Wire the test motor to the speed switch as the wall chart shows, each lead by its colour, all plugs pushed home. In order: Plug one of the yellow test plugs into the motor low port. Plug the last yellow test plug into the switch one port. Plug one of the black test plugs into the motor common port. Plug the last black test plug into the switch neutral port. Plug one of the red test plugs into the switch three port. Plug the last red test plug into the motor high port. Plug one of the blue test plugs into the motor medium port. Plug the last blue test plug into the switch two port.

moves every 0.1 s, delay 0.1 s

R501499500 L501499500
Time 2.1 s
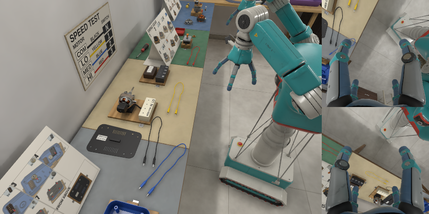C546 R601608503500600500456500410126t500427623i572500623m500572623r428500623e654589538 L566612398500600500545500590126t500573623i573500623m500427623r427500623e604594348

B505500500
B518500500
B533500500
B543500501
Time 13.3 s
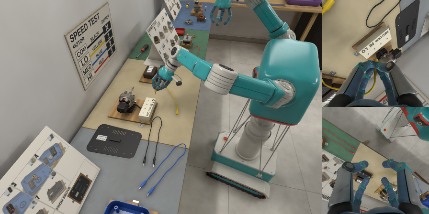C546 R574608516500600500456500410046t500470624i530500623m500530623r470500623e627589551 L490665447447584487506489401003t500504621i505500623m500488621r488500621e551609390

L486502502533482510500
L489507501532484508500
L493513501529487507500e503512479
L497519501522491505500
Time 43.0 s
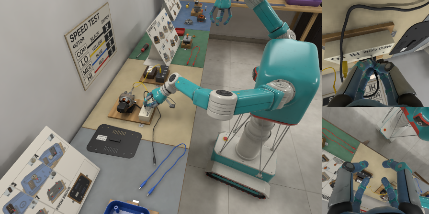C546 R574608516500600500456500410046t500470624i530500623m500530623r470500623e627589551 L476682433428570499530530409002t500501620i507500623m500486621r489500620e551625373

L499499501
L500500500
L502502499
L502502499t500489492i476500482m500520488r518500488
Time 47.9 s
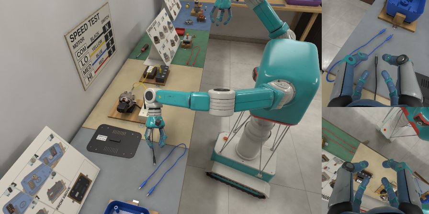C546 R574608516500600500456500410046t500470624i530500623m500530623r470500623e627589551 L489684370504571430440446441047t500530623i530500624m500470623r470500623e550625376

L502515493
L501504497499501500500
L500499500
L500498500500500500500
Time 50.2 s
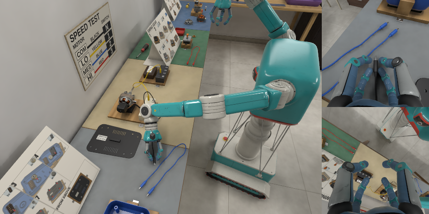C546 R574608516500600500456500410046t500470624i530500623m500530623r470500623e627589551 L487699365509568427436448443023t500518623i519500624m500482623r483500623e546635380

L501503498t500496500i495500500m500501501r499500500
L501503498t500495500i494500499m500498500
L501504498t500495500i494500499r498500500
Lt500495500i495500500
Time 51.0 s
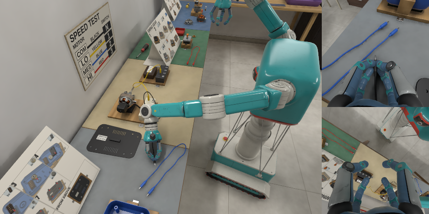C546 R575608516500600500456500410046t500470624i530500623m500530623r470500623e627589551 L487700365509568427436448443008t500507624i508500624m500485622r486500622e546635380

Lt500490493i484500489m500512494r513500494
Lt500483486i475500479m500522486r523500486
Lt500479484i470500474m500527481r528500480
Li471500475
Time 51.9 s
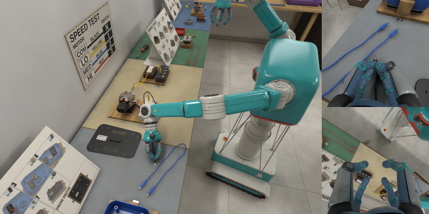C546 R574608516500600500456500410046t500470624i530500623m500530623r470500623e627589551 L488697364510568427436449443003t500504621i505500622m500487620r488500621e546634379

L501473500t500487491
L500481500m500518489
hold
hold
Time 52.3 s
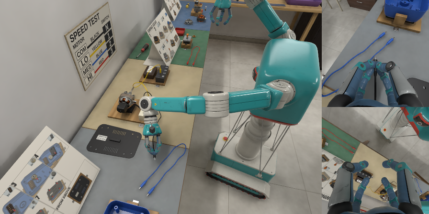C546 R574608516500600500456500410046t500470624i530500623m500530623r470500623e627589551 L488687365510568427436449443004t500505622i505500622m500487621r488500621e548629378

hold
L502485513505496509500e505486496
L503472528510494517500
L504471542512493519500
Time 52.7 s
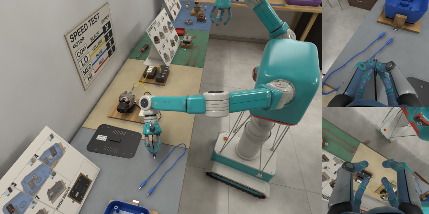C546 R574608516500600500456500410046t500470624i530500623m500530623r470500623e627589551 L487685367508570429440447440004t500505622i505500622m500487621r488500621e548627377

L504478550512492518500
L504483556512492517500
L504484557512492516500e501487510
L505485558512492516500
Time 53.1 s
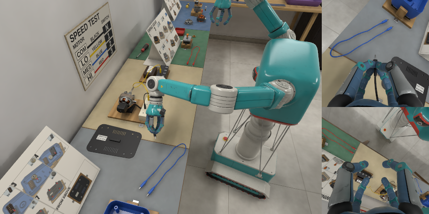C546 R574608516500600500456500410046t500470624i530500623m500530623r470500623e627589551 L489676388494582443462445425004t500505622i505500622m500487621r488500621e551620376

L505486557512492515500
L504489557512492513500
L504489558513492513500
L505490558513493513500e496494521
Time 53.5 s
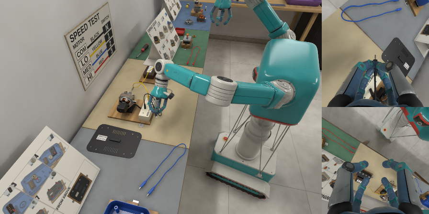C546 R574608516500600500456500410046t500470624i530500623m500530623r470500623e627589551 L490671413480588457483453413004t500505622i505500622m500487621r488500621e550616383

L505490559513493513500e497493524
L504491559514492512500e496496526
L504492559514492512500e496498527
L504494558514492511500e497499528
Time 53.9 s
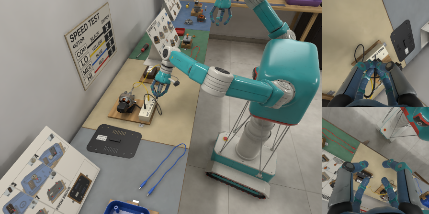C546 R574608516500600500456500410046t500470624i530500623m500530623r470500623e627589551 L492667443466590473503473404004t500505622i505500622m500487621r488500621e548613396

L505494558515492511500e498499529
L505495558516492511500e498501530
L504496558516492511500e499503531
L504498558517492510500e500505532
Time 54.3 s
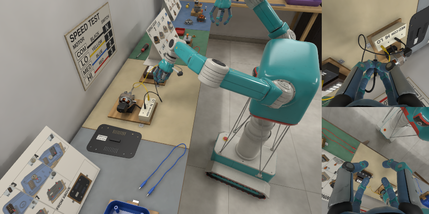C546 R574608516500600500456500410046t500470624i530500623m500530623r470500623e627589551 L493665466455588486517493402004t500505622i505500622m500487621r488500621e547613406

L505499558517493510500e502505532
L505501557518492510500e503507532
L505505554520492510500t500485490i478500483m500519488r520500488e503509529
L504513546521492510500
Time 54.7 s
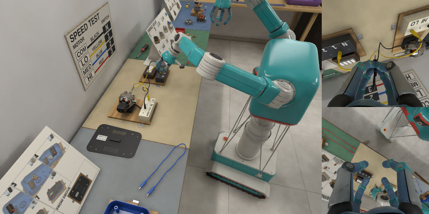C546 R574608516500600500456500410046t500470624i530500623m500530623r470500623e627589551 L495665491443582502527521406004t500505622i505500622m500487621r488500621e548615421

L503521535520493509500t500483488i475500480m500522485r522500485
L503526519513496505500t500482486i472500477m500525482r525500482
L502527505t500483488i474500479m500523485r523500484
L501516499501500501500t500487491i479500484m500518489r518500488
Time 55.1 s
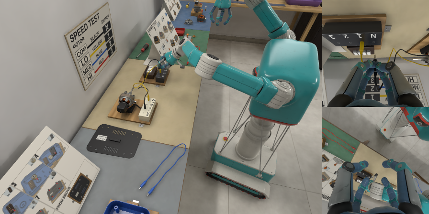C546 R574608516500600500456500410046t500470624i530500623m500530623r470500623e627589551 L496674507433572516532548418003t500504621i505500622m500488621r488500621e547622428

L501505499
hold
hold
hold
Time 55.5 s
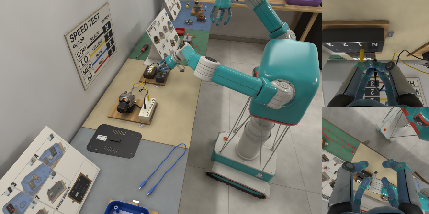C546 R574608516500600500456500410046t500470624i530500623m500530623r470500623e627589551 L496678507432572516532549419003t500504621i506500622m500487621r488500621e547625429

hold
hold
hold
L503503499
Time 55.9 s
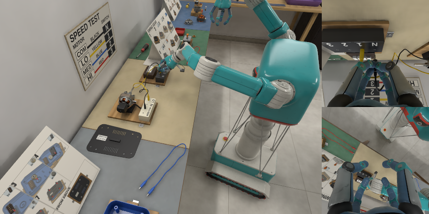C546 R574608516500600500456500410046t500470624i530500623m500530623r470500623e627589551 L496679507432572516532549419003t500504621i506500622m500487621r488500621e547625429

L505508499499500500500
L503508499
L501504500
L499501500
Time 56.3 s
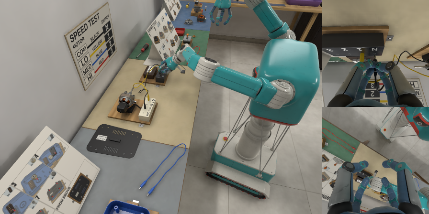C546 R574608516500600500456500410046t500470624i530500623m500530623r470500623e627589551 L496681507432572516532548418003t500504621i506500622m500487621r488500621e546626429

L498500501
L498500501
L499500500
L501501499
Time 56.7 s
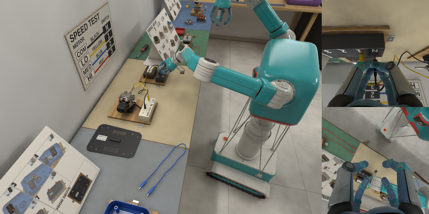C546 R574608516500600500456500410046t500470624i530500623m500530623r470500623e627589551 L495683508432572516532548418003t500504621i506500622m500487621r488500621e546627429

L502502499
hold
Lt500492495i486500491m500511494r511500494
Lt500490494i483500489m500514493r514500492
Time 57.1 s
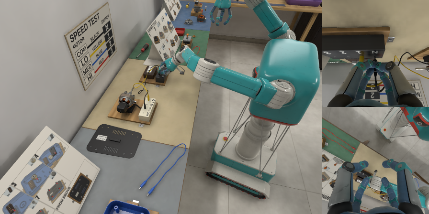C546 R574608516500600500456500410046t500470624i530500623m500530623r470500623e627589551 L496683507432572516532548418004t500504621i506500622m500487621r488500621e546627429

Lt500488492i480500486m500517490r517500490
Lt500485490i477500483m500520488r520500487
Lt500483488i474500480m500523485r523500485
Lt500482486i472500477m500525482r525500482
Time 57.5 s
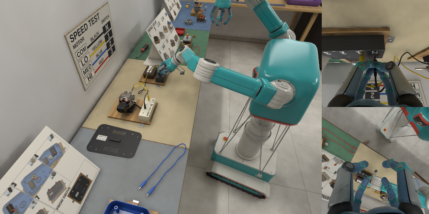C546 R574608516500600500456500410046t500470624i530500623m500530623r470500623e627589551 L496683507432572516532548418003t500504621i506500622m500487621r488500621e546627429

L501500500t500481486i471500475m500526481r526500481
L501502500
L501505499
L501508499t500483487
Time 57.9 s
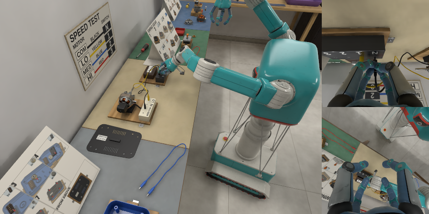C546 R574608516500600500456500410046t500470624i530500623m500530623r470500623e627589551 L496684507432572516532548418002t500502620i506500622m500487621r488500621e546628429

L501508500
L501510500
L501511499
L501510499
